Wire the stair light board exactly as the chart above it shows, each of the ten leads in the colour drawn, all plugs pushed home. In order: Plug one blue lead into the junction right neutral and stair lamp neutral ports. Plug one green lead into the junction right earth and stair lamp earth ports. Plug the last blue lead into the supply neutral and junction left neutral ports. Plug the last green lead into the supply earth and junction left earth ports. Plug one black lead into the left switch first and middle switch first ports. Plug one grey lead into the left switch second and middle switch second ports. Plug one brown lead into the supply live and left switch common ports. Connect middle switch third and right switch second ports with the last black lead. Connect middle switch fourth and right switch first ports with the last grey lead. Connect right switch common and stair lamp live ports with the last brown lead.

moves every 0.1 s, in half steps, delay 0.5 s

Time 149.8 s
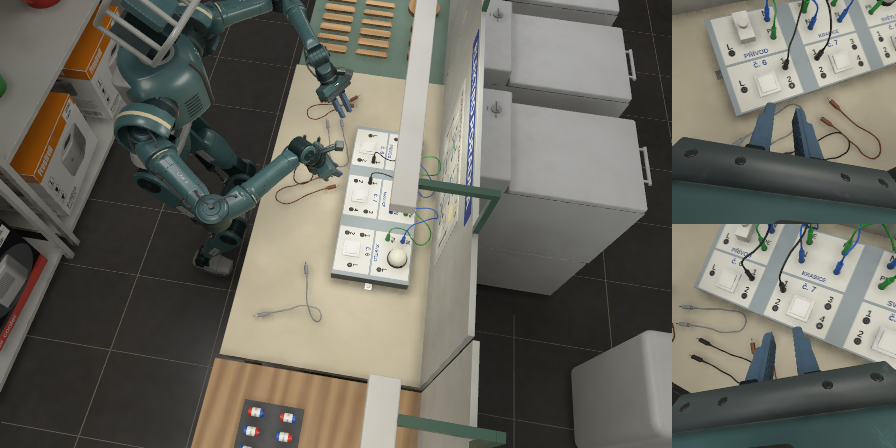C562 R511841480550583525543502410023e427801417 L516843538544583466437501422023e460796624

B512521500
B507513500
hold
hold
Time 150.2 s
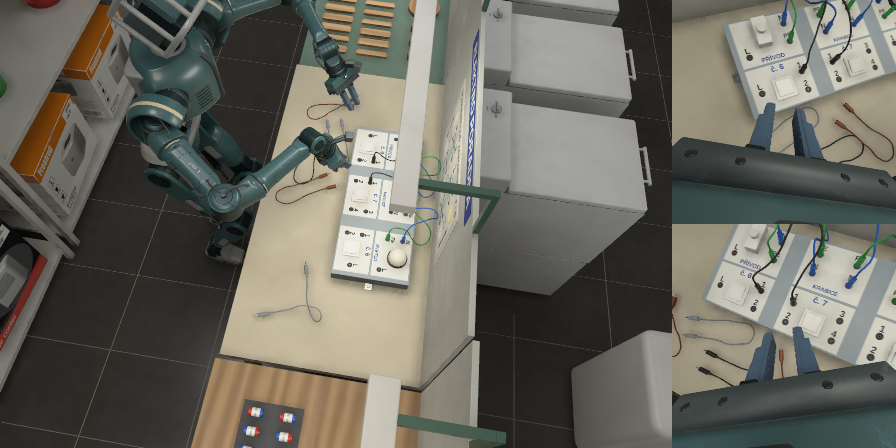C562 R521841492549583525543502410023e436801427 L526844549543583466437501422023e468796634

R495504508499508503500 L495500503499500498537 B500500500
R492510521497518507500 L491502512498498497500
R488518542496530512500 L487506524496498498500
R484524554494542518500 L481508530495496496500
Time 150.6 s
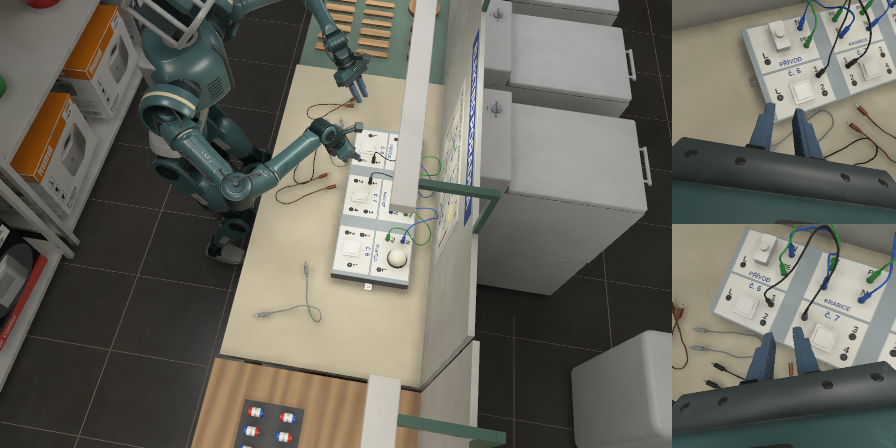C562 R524841496549583525543501410023e441801433 L530844554543583466437501422023e473796640

R477528566496554524500 L477508535493496493500
R474528577497562530500 L474510542494496490500
R475522581499564533500 L471510544494494490500
R474518579504562537500 L470510542493494493500
